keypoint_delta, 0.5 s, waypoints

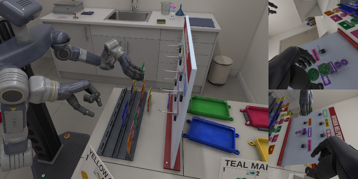R -130 405 438, 59 80 -11, 47 -23 86, 16, tips 15 25 125, 15 68 126, 7 44 74, -10 41 66, -21 39 60. L 36 505 798, 91 37 -18, 19 0 98, 53, tips 15 -11 125, 21 -80 126, 4 -79 125, -12 -79 121, -27 -78 109. Base. Camera 788, 0 60 80, 100 0 0

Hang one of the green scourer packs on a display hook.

R500500500502499505498501497t500500500i500500500m500500500l500500500 L562453596498499485504499514t499495499i500501500m500501500r500501500l500501500 B500500500
